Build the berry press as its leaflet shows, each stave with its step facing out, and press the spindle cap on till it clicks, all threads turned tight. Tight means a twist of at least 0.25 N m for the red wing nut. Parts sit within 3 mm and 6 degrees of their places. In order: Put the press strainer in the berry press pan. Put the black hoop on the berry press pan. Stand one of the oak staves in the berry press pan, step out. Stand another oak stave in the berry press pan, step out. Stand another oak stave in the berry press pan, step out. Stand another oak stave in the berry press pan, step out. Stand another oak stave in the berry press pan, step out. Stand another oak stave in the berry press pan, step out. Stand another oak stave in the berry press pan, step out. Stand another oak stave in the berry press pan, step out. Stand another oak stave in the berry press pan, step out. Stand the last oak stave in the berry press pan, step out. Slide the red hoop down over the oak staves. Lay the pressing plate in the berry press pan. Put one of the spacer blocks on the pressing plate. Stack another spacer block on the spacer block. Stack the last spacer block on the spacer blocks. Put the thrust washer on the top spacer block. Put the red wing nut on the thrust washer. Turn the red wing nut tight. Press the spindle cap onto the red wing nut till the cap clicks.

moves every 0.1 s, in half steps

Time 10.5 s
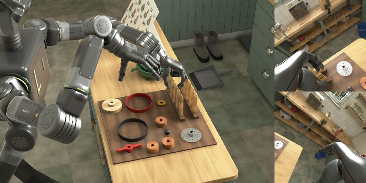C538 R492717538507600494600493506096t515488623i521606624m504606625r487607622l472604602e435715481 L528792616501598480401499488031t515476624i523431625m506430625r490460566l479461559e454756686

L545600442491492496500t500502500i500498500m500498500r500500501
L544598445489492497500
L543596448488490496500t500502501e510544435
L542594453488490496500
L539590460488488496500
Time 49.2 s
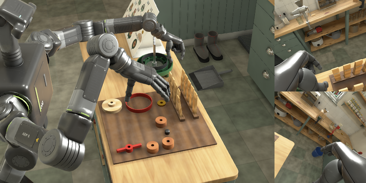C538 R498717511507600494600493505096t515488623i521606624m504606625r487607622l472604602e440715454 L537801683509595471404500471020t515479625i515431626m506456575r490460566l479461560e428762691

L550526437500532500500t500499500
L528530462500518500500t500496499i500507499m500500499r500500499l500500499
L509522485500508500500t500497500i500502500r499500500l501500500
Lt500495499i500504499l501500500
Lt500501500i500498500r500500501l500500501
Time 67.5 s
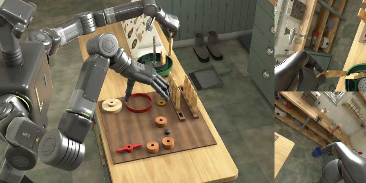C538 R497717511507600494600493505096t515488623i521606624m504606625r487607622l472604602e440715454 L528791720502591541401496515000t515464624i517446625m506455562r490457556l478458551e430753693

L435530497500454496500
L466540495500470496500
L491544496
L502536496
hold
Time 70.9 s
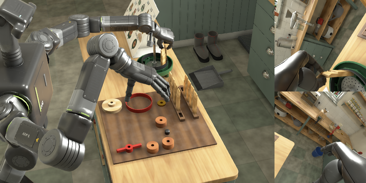C538 R498717511507600494600493505096t515488623i521606624m504606625r487607622l472604602e440715454 L524807720498591541400500496007t515469624i516440625m506455563r490457556l478459551e423758695

Lt500503500i499493500m500501505r500502504l500501504
Lt500501500m500501507r500503504l500501503
L498480497500502500500m500500505r500501505l501502503
L498456492500506500500m500500505
L500446477499522503500r500499503l501501502
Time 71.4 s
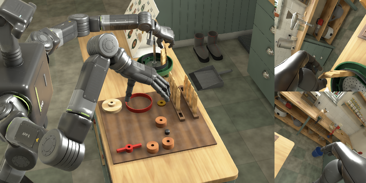C538 R498717511507600494600493505096t515488623i521606624m504606625r487607622l472604602e440715454 L524804719499591541400500498013t515473624i515433625m506457572r490460564l479462557e422757696

L502456454500548507500m500500502r500500502l500500501
L505470436502566511500
L507476430504572510500l500499501
L509484427504572510500
L509488422505574509500l500499501
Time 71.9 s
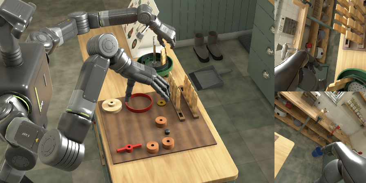C538 R498717511507600494600493505096t515488623i521606624m504606625r487607622l472604602e440715454 L526796705513591540412492548013t515473624i515433625m507457574r490460566l479461559e423755696

L510494417505572509500
L510498409507572507500e533504482
L512502404508572505500
L512506401508572505500
L512510401509574504500
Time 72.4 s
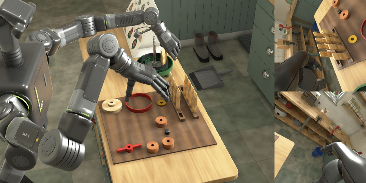C538 R498717511507600494600493505096t515488623i521606624m504606625r487607622l472604602e440715454 L530797682531590532458483589013t515473624i515433625m507457574r490460566l479461559e432757691

L511510407509572504500
L508510413510572501500
L506510417509572499500
L503508423511572498500
L501508432510572496500
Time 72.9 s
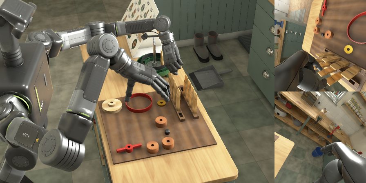C538 R498717511507600494600493505096t515488623i521606624m504606625r487607622l472604602e440715454 L533800660545588515518474595013t515473624i515433625m507457574r490460566l479461559e443760681

L499506437510572496500
L500506442509572495500
L499508444507572493500
L497510445507572493500e537492461
L497516453506562494500e530494465
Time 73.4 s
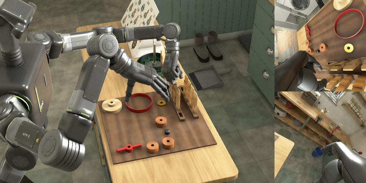C538 R498717511507600494600493505096t515488623i521606624m504606625r487607622l472604602e440715454 L533802646551585492565467568013t515473624i515433625m507457574r490460566l479461559e453759671

L498522466502544496500
L498522482501524497500
L498512492501510497500
hold
L498498501500500500500
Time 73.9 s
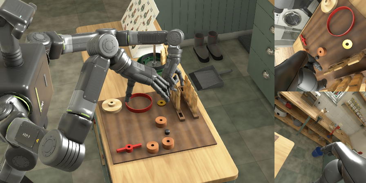C538 R498717511507600494600493505096t515488623i521606624m504606625r487607622l472604602e440715454 L533807639550584480580463547013t515473624i515433625m507457574r490460566l479461559e455760668

L498496501
hold
hold
L497500499t500501500i500501500
L498514501t500496500i500505500
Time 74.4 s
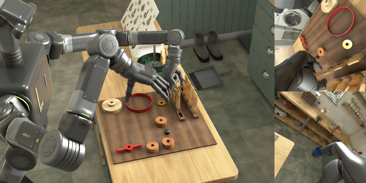C538 R498717511507600494600493505096t515488623i521606624m504606625r487607622l472604602e440715454 L533807639550584480580464547013t515473624i515433626m507457574r490460566l479461559e456760668

L498530501
L498536501500498500500i501506500
L498534501t500497500i501506500
L498520501t500497501i501506500
Li500506500
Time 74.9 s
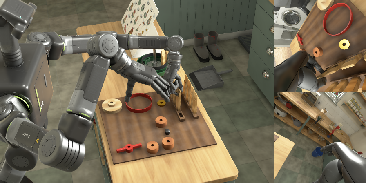C538 R498717511507600494600493505096t515488623i521606624m504606625r487607622l472604602e440715454 L533815640550584480580464548003t515468625i516442626m506457574r490460566l479461559e455763666

Lt500496500i500506500
Lt500497499i500503499
Lt501492497i501507497m500500498r500499498l500500499
L496496498t501489496i502509495m500500497r500500497l501500497
L486488492t501492498i502508497m500500497r500500497
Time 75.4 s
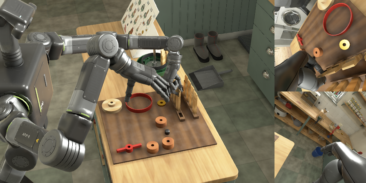C538 R498717511507600494600493505096t515488623i521606624m504606625r487607622l472604602e440715454 L533814639550584480580464548000t515465624i516444625m506457572r490460564l479461557e455763667

L474478488m500500497r500500497l501499497
L466466486m500500497r500500497
L466458486t501493498i501509497m500500497r500500497l500500498
L477456489t501491497i501509496m500500497r500500497l500500498
L490462495m500500497l500500498
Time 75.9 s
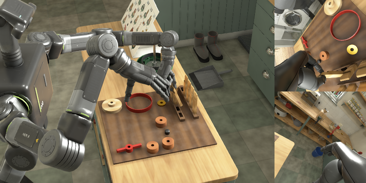C538 R497717511507600494600493505096t515488623i521606624m504606625r487607622l472604602e440715454 L526806636550584480580463548000t515464624i517446625m507456567r491460560l479460554e451763673

L499476498t501490497i501509497m500500497r500499497l500499498
Li501510497m500500497l500499498
hold
Lm500499498r499499499l500499499
hold
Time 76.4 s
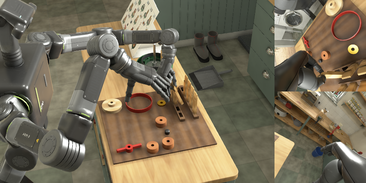C538 R498717511507600494600493505096t515488623i521606624m504606625r487607622l472604602e440715454 L527804636550584480580464548000t515464624i516446625m507456564r490459557l478459551e451762673

L497482499500498500500m500499499r499499499
L501454502500494500500r500499499
L510424505498480501500e509464504
L522404513496460505500
L532402518494444506500
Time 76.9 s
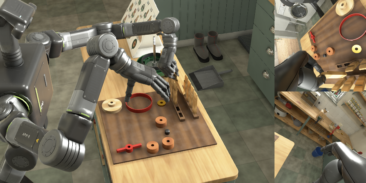C538 R498717511507600494600493505096t515488623i521606624m504606625r487607622l472604602e440715454 L530789638551585489570466563000t515464624i516446625m507455563r490458556l478458551e452756673

L539412521491434505500
L541430524490430504500
L540440532492426502500
L535452542491426501500
L528464558490426499500
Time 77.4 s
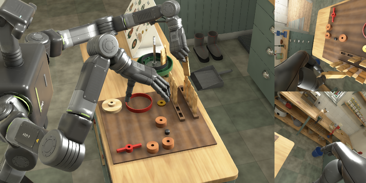C538 R498717511507600494600493505096t515488623i521606624m504606625r487607622l472604602e440715454 L540774648548587513520474595000t515464624i516446625m507455563r490458556l478458551e454749673

L518480576490426499500
L510492593490426499500e470496535
L503504608492426498500e461500540
L498514620493428497500e458502539
L493522626492432495500
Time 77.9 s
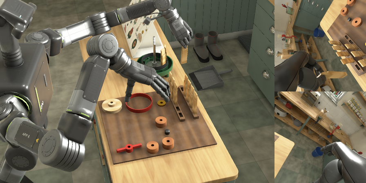C538 R497717511507600494600493505096t515488623i521606624m504606625r487607622l472604602e440715454 L542774675533588533458482589000t515464624i516446625m507455563r490458556l478458551e447748681

L488526629492436495500
L483532630494438494500
L481534626495440496500
L478534626497438495500
L476534622496436493500
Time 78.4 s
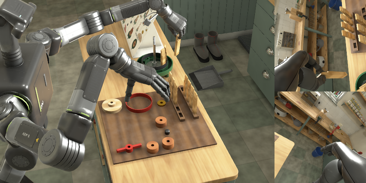C538 R498717511507600494600493505096t515488623i521606624m504606625r487607622l472604602e440715454 L538783708516590542417489555000t515464624i516446625m507455563r490458556l478458551e438750688

L472534615496432493500
L470530605496428493500
L469522580498426492500
L465518554499426491500e478502514
L459512525499426491500e475498517
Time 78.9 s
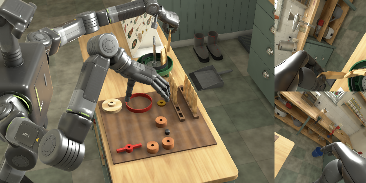C538 R498717511507600494600493505096t515488623i521606624m504606625r487607622l472604602e440715454 L529791730495591541400496495000t515464624i516446625m507455563r490458556l478458551e433752691

L457504496498426492500
L459506483498428492500
L466518479499434491500
L479534485500452496500
L493542493501476497500
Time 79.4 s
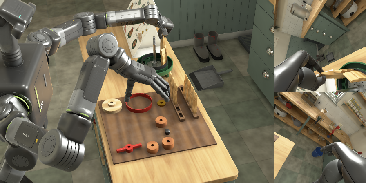C538 R497717511507600494600493505096t515488623i521606624m504606625r487607622l472604602e440715454 L521796727480592533416502446000t515464624i516446625m507455563r490458556l478458551e430754692

L500534500500492500500
hold
L499500498
hold
hold
